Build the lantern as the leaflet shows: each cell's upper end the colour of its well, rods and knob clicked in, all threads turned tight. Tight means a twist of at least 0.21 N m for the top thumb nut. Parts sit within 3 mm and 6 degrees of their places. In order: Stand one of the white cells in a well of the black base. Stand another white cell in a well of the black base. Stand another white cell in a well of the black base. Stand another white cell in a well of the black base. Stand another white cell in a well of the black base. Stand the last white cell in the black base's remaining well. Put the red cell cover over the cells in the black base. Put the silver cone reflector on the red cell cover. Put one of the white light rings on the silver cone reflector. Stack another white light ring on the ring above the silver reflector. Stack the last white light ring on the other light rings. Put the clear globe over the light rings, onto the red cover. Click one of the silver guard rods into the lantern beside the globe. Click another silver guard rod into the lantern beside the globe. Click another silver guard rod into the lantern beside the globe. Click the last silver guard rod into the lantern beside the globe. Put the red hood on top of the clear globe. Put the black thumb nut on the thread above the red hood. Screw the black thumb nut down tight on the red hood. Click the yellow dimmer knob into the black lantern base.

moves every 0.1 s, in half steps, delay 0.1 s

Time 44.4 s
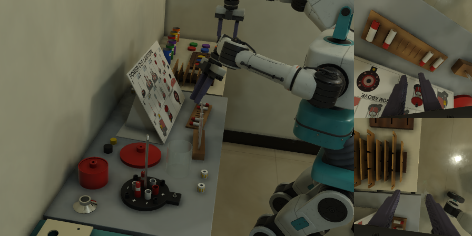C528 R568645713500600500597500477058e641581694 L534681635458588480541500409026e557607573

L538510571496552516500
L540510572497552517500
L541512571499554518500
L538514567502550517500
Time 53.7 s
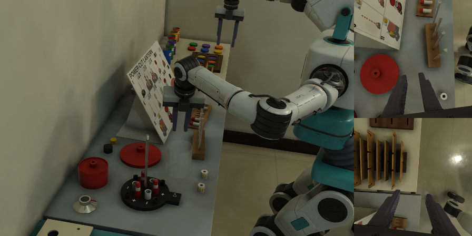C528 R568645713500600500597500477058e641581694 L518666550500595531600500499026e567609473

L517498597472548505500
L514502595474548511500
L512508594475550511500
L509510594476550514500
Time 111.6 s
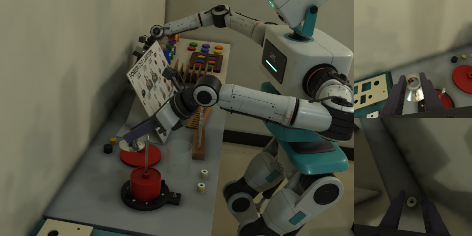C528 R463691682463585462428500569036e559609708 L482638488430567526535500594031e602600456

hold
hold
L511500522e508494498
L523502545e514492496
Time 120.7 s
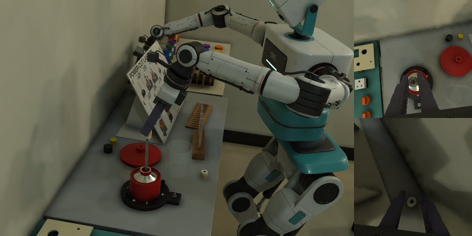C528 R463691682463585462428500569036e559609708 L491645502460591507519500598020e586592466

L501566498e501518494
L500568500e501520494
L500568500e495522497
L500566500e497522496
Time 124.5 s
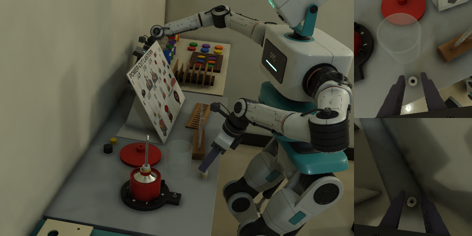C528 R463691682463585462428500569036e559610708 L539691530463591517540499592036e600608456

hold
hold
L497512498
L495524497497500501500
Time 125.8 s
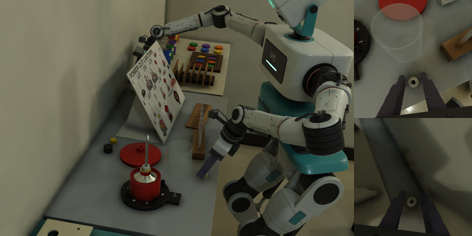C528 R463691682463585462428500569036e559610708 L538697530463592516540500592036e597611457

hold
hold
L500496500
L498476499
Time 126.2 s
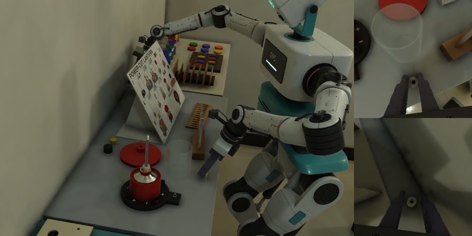C528 R463691682463585462428500569036e559610708 L538697530463592516540500592021e597611457

L494454494
L482436479500498500500
L468426464500496500500e526468494
L455422454500496500500
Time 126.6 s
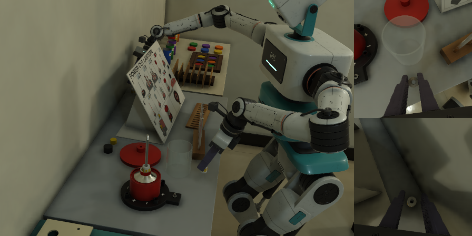C528 R463691682463585462428500569036e559610708 L537688528463591516540500592021e601608456

L448422450500496500500
L444424453500496500500
L439424457
L435426460
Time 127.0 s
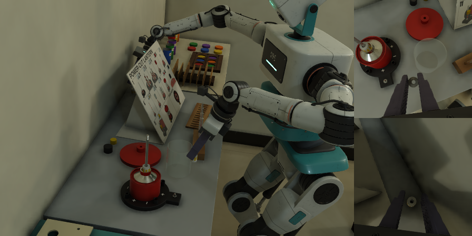C528 R463691682463585462428500569036e559609708 L525671518462591515537500593021e604602455

L435430460
L438434463e473472515
L442436465e472472517
L442438465e471474518
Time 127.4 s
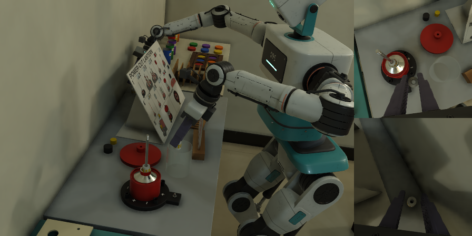C528 R463691682463585462428500569036e559609708 L511655509463592515537500593021e599597458

L446444465500498500500
L454450472
L464462478499498502500
L480480487
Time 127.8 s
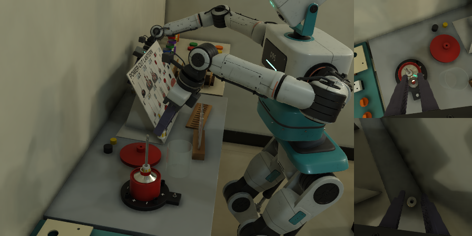C528 R463691682463585462428500569036e559609708 L500642502463592515536499593021e593592462

L493494496
hold
hold
L482502504
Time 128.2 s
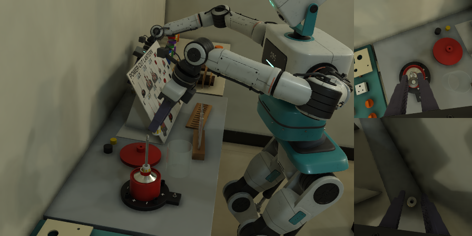C528 R463691682463585462428500569036e559609708 L497640501462591514536500593021e591591463

L467502507
L468508508
L482512504
L493516501
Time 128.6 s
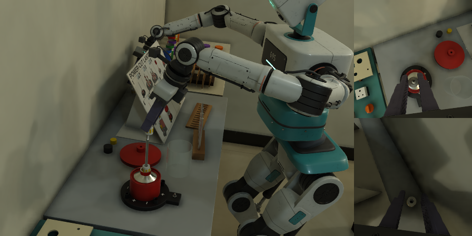C528 R463691682463585462428500569036e559609708 L491641502463592514536500593021e587591466

L497520501
L500534500
L500546500
L500558500
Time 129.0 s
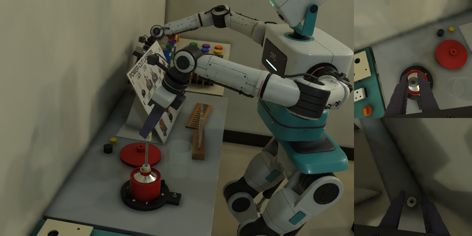C528 R463691682463585462428500569036e559609708 L491647502462591514536500593021e586593466

L500566500
L500568500
L501562498e500518496
L500546500e498508499
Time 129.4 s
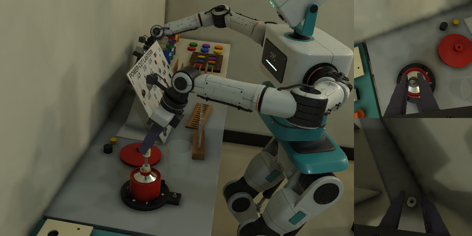C528 R463691682463585462428500569036e559609708 L491661502462592514536500593021e586598464

L500530500
L500526500
L501524498
L500514500
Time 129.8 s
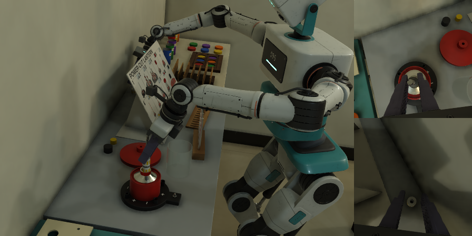C528 R463691682463585462428500569036e559609708 L491669502462591514536500593021e586600464

L500504500
hold
hold
R500514500
R500526500
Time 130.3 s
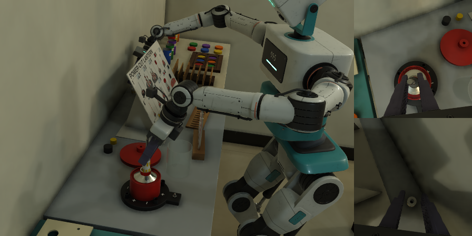C528 R463691682463585462428500569036e559609708 L491669502462591514536500593021e586601464

R500530500
R500524500500500500464 L500504500500500500510
R500514500 L500504500500500500509
hold
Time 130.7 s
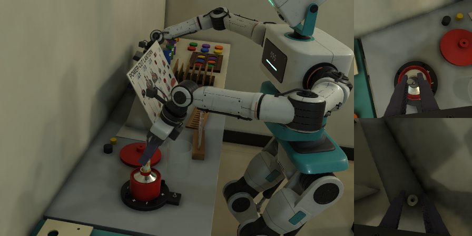C528 R463697682463585462428500569036e558612707 L491669502462591514536500593021e586601464

hold
hold
hold
R502496501 L503496499
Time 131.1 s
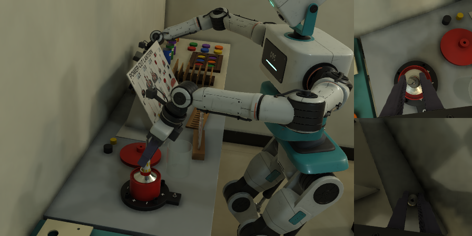C528 R463697682463585462428500569020e557612707 L491670502462591514536500593030e586601464

R499478502 L517480494
R501462503500502500500 L533462482
R504466509500506500500 L541456459501500498500
R506482517501510498500 L539458435501500498500
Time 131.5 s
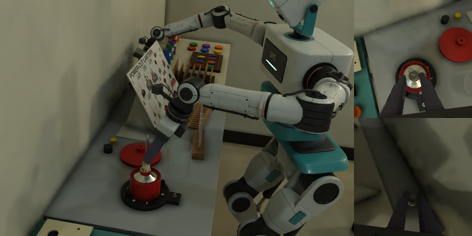C528 R463691682463585462429500570020e559610708 L496664499462591514536500593030e590600462

R504494514 L531462415
R502498505500502500500e508510507 L526466400
R502502508500504500500e508510507 L521470393
R506500515500506500500e511502509 L521468393
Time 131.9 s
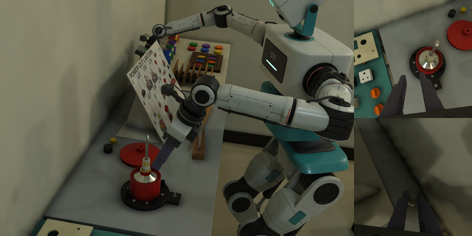C528 R464690685462585464432500573020e561610710 L502656479462591515536499593030e601601457

R512484523e520494513 L522468394
R522464530500498500500 L522470394
R531438538500492500500 L522470395
R539420540500488500500 L520470401
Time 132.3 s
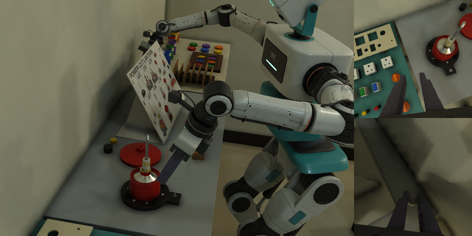C528 R468685691461585465432500574020e566609713 L507649455462591515536499593030e606601455

R555416533498496499500 L518476418
R571422525498510499500 L512482438
R585436513500530500500 L507490467
R594448500499544497500
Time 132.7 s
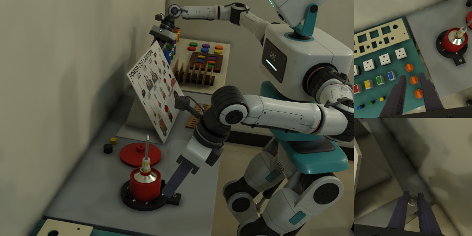C528 R481667698459585466435500576020e580609720 L510644439462591515536499593030e604600456

R596454484499554497500 L498500499
R590456470499558497500
R575458448498556499500e543532501
R558464425498554499500e498506499
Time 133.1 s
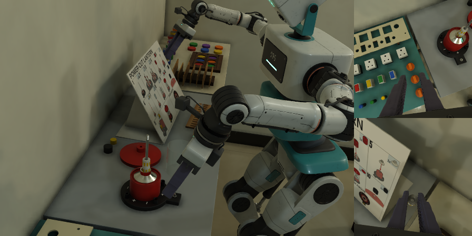C528 R501657693449585485471500596020e603620725 L510644439462591515536500593030e604600456

R534470407499548497500 Le502492501
R515476394499540497500 L500500500
R506480391500534500500
R503482396500530500500
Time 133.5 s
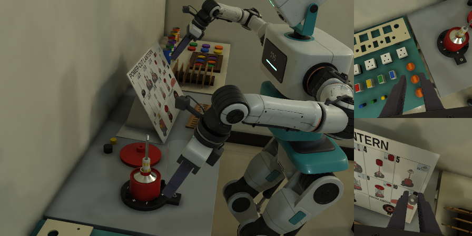C528 R507650672447585503505500600020e595614724 L511644439462592515536500593030e604599456

R500486413498526499500
R502490435498520499500e429442463
R501494466e465464476
hold
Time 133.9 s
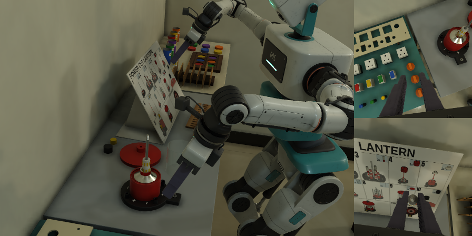C528 R507647655448585512522499598020e573599716 L510644439463592515536500593030e604599456

hold
hold
B500500501
B500500511
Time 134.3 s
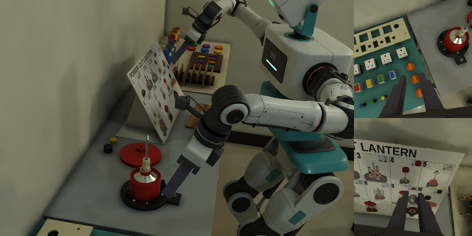C528 R507647655449585512522500598020e572598715 L511644439462592515536500593030e604599456

B500500528
R499500497 L502500497 B500500545
R500500496 L505502496 B500500555
B500500556
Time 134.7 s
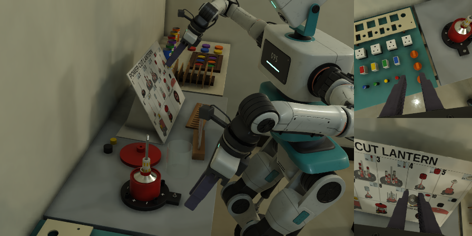C528 R501647642448585506512500599020e563598711 L526644427461592511526500597030e614599454

B500500549
B500500536
L497498501 B500500517
R501500503
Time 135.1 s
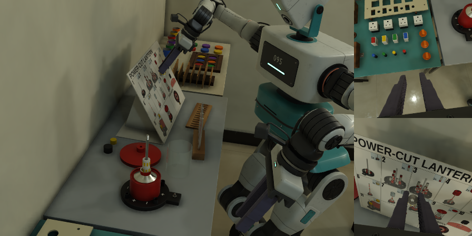C528 R496647625447585500499499600020e545597699 L550644415460591506513500599030e635599454

L496500503
hold
hold
L500500500
hold
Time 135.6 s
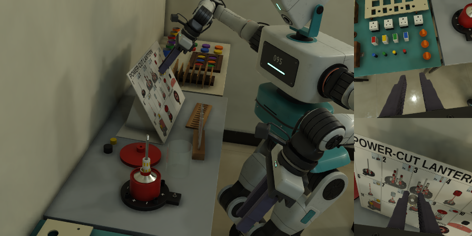C528 R496647625447585500499500600020e545598699 L549644415460592506513500599030e635599454

hold
R500498475500494500500
R500496450500488500500
R500496429500482500500
R500496418498480499500
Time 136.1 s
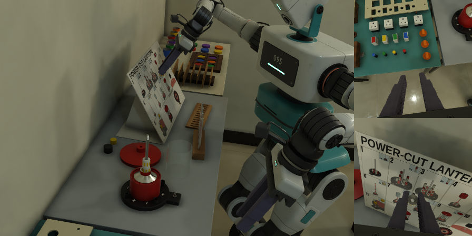C528 R496647620447585497494499600020e542595696 L549644415460592506513500599030e635599454

R500494413498478499500
R499494410499478502500e468470446
R498494412499478502500e471472441
R500492413499478502500e473478442
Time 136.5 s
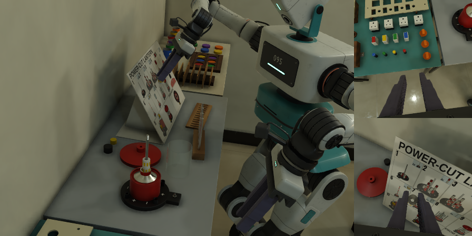C528 R496646601449585489478500598020e534589683 L549644415460592505513500599030e636599454

R500494413498478499500e476484441
R500494413498478499500
R500494413499478502500
R500492413499478502500
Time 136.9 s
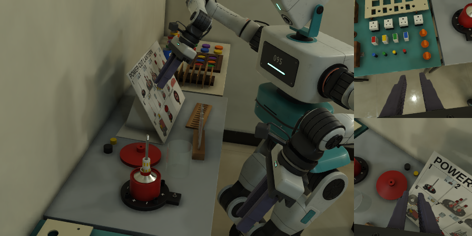C528 R496644581451585481463500593020e528585670 L549644415460592506513500599030e636599454

R500494413498478499500
R500494413498478499500
R500494413499478502500e491494438
R501494411499478502500e494494437
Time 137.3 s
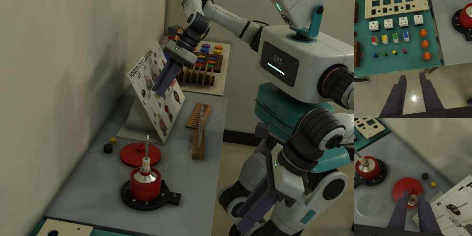C528 R495643562456585473448500585020e524584656 L549644415460592505513500599030e636599454

R500492413499478502500
R500494413497478501500
R500494413497478501500
R500494413500478500500
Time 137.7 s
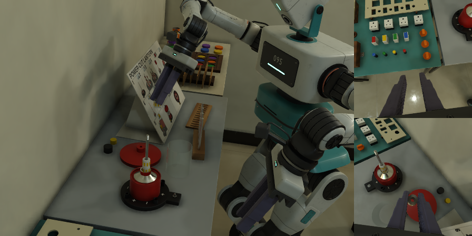C528 R495642543460585465434500575020e523584641 L549644415460592505513500599030e635599454

R500494413500478500500
R500494413497478501500
R502492414497478501500
R501494416499480502500
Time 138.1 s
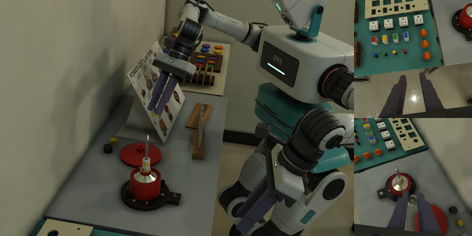C528 R495640523467585459422500563020e523587626 L549644415460592505513500599030e636599454

R500494427499482502500
R500496443497486501500
R499498470497492501500
R499498490
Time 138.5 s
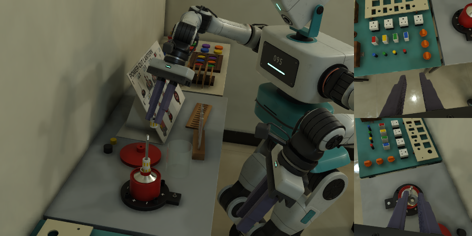C528 R496639507473585455414500552020e527591611 L549644415460592506513500599030e636599454

hold
R502500501
R498500499
R490500485
